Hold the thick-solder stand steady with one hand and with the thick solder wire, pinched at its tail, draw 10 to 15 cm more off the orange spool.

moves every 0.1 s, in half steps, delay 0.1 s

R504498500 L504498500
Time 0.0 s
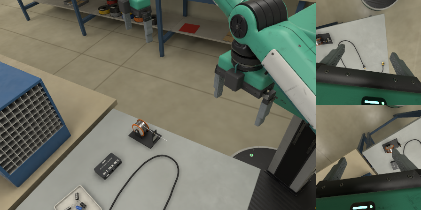C544 R477594432500600500561500420110e527557510 L539602351499600500560500420110e583581276

R498508492502506498500 L492506504500506502500e496494506
R489522478506518494500 L474516513498518504500e494484512
R481542467508530488500 L455530520496530506500e491472522
R475560457509540484500 L437544524496540508500e491462528
R470572453509548480500 L429554528496548508500e481478535
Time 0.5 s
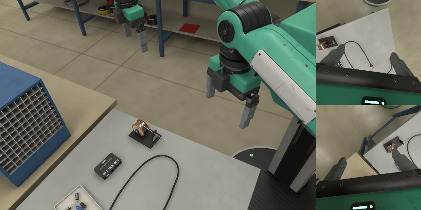C544 R473603426509599505543501410110e522550500 L530608355496600498543500410110e582575280

R470582451507552478500 L427562530498552510500e467516535
R472586453503554478500 L427568532498552512500
R474588453501554478470 L429572532500552512460
R476590453499554476500 L431574532500554512460
R478590451497552476500 L435576532500554514460
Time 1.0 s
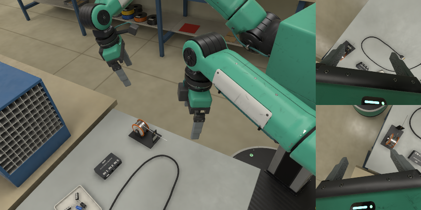C544 R465624414530595501500500400092e510549484 L511625363488599500500500400098e574581288

R480590451495552476500e443564468 L439580532502552514473
R484592450493554476500e447574480 L441582530504552512500
R488588454489552478500e459564483 L447578528504550510500
R493576458489544482500 L457570525504544510500
R497558466492536488500 L471556519504536508500
